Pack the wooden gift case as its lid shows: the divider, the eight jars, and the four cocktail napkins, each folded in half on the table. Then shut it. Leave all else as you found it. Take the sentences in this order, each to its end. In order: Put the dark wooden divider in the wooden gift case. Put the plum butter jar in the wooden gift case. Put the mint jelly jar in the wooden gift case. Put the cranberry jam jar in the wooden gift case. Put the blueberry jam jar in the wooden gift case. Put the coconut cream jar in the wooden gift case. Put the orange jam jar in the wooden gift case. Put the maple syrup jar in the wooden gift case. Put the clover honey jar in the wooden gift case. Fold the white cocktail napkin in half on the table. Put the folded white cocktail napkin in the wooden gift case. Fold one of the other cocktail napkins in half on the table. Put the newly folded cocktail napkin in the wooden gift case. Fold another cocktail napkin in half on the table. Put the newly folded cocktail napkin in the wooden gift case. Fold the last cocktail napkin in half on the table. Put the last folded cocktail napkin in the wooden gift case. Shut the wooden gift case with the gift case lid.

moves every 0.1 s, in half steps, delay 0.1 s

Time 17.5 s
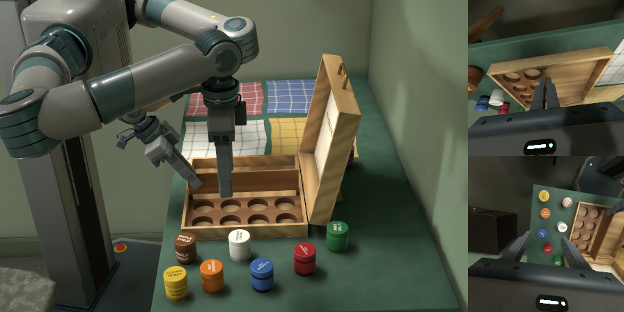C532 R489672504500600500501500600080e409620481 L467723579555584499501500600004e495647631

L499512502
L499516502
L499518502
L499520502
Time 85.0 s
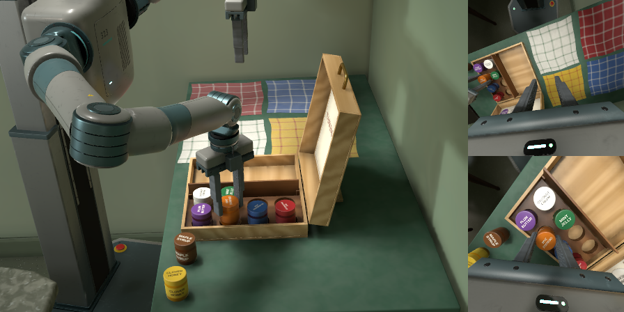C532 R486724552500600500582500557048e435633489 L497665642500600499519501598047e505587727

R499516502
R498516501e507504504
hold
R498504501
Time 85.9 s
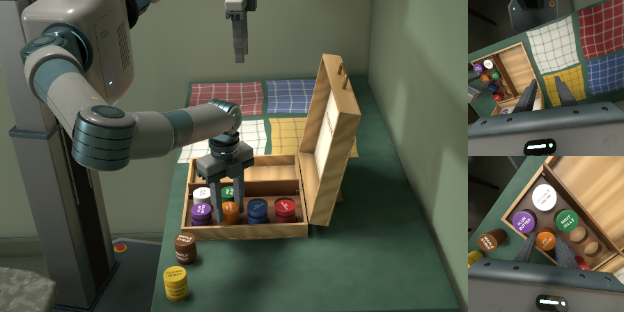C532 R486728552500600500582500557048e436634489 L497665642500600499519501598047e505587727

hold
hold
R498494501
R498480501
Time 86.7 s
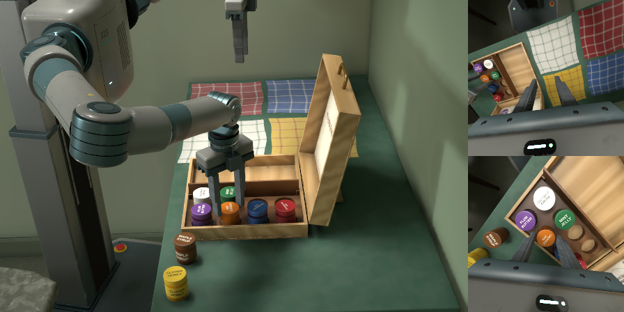C532 R486722552500600500582500557055e435632489 L497665642500600499519501598047e505587727

hold
hold
hold
R484480488498500501505
R467464470500500500507
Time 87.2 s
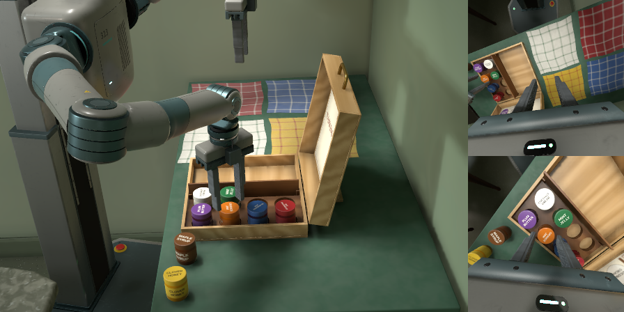C532 R486719552500600501582500557055e434630488 L497665642500600499519501598047e505587727

R447464451
R435480437e404498462
R429492431
R428496429498500501504
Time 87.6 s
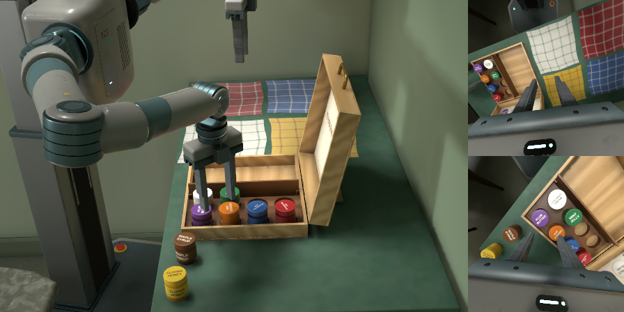C532 R479714545500600501582499557062e422629483 L497665642500600499519501598047e505587727

R428496429
R429500433
R438516442
R453534457
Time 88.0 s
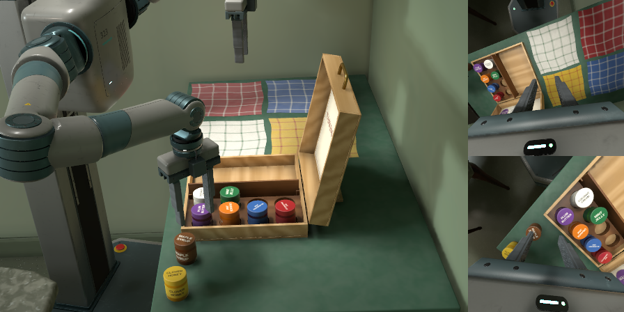C532 R466714532500600500582500557066e402632478 L497665642500600499519501598047e505587727

R472532475
hold
hold
R499498502
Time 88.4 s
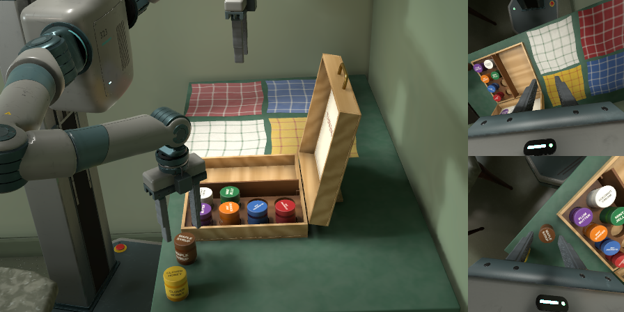C532 R460719526500600500582500557066e393635477 L497665642500600499519501598047e505587727

hold
R499500502
R499512502
R499524502
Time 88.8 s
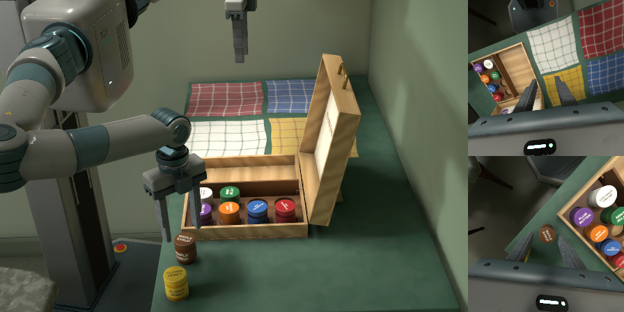C532 R460719526500600500582500557066e393635477 L497665642500600499519501598047e505587727

R499534502
R501538502
R501540504
R501536504e515504502 Le500502500
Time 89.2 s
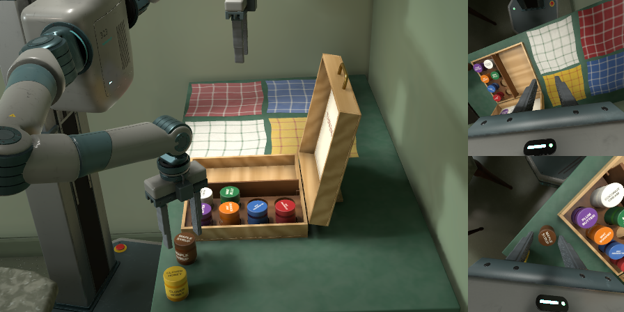C532 R460725526500600500582500557066e395636477 L497665642500600499519501598047e505587727

R499524502
hold
R499500502
R499498502500500500493
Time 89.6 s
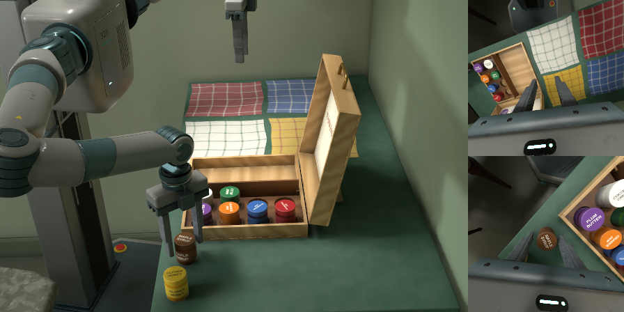C532 R461730526500600500582500557066e396637477 L497665642500600499519501598047e505587727

hold
R499498502500500500493
hold
R499498502500500500493
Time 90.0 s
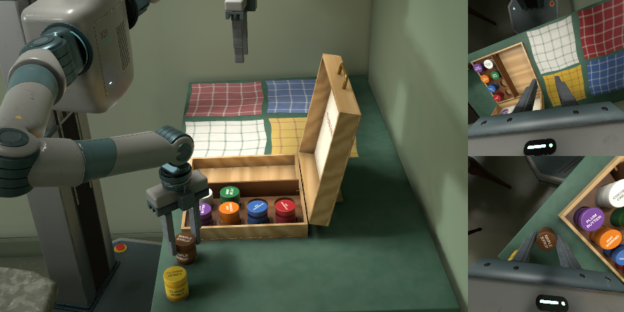C532 R461730526500600500582500557052e396637477 L497665642500600499519501598047e505587727

hold
R498498501500500500493
hold
hold
hold
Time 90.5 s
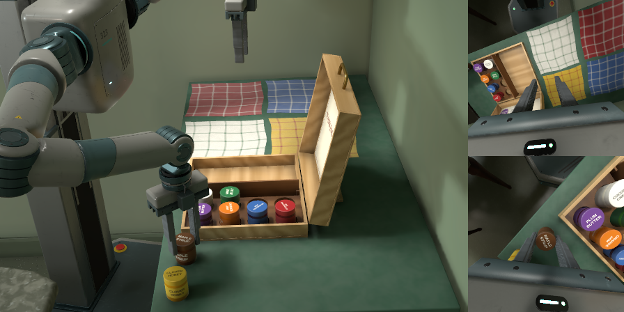C532 R461730526500600500582500557048e396637477 L497665642500600499519501598047e505587727

hold
R499464502
R499432502
R506416507
R510422512
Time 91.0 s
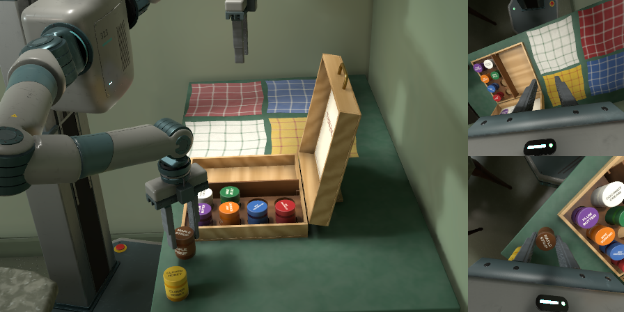C532 R461723526500600500582500557048e395636477 L497665642500600500519500598047e505587727

R514430515
R522436519
R545456535e565468509
R571476555
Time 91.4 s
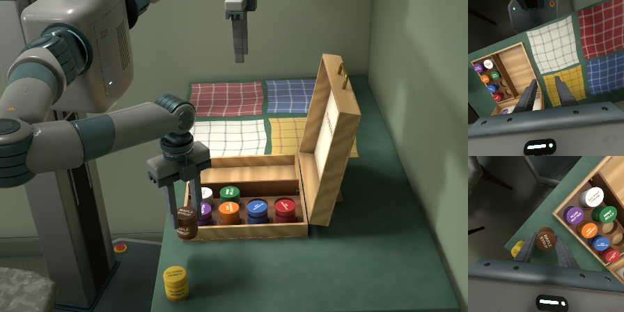C532 R464712528500600500582500557048e396633477 L497665642500600500519500598047e505587727

R590490570
R600494574
R600496576
R598496574e627482552
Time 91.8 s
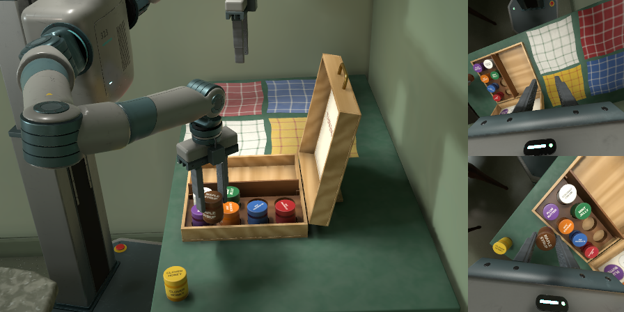C532 R480710540499600500582501557048e417627482 L497665642500600500519500598047e505587727

R598496574e619484556
R598496574e615486561
R598496576
R598496576
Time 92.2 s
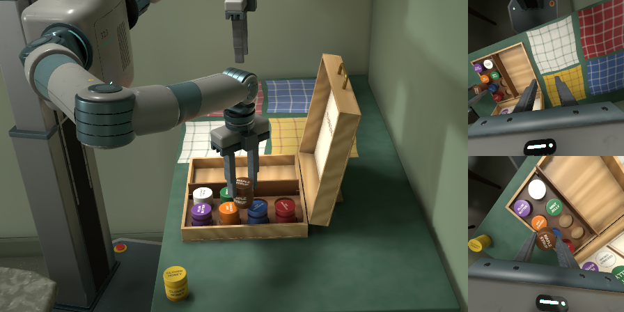C532 R497710552499600500582501557048e438624491 L497665642500600500519500598047e505587727

R598494576
R595498571
R576510558
R551526542
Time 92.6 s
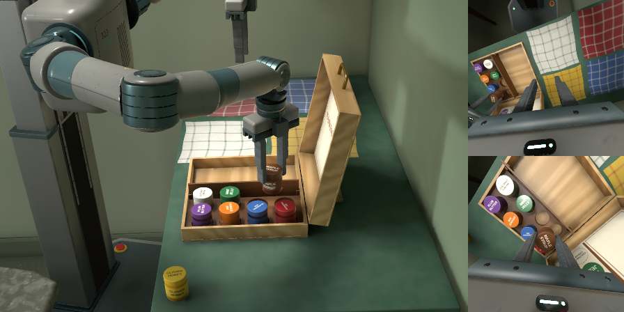C532 R515710565499600500582501557048e456624504 L497665642500600500519500598047e505587727

R527536522
R508542508e516524512
R500542500e507524504
R498540501e508518506
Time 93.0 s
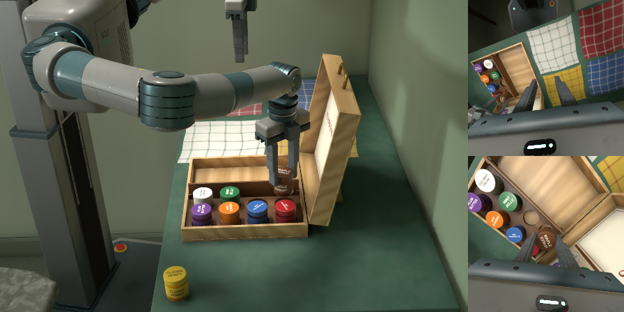C532 R520717569500600500582500557048e463628510 L497665642500600499519501598047e505587727

R498528501e505514505
Re502510501
hold
hold
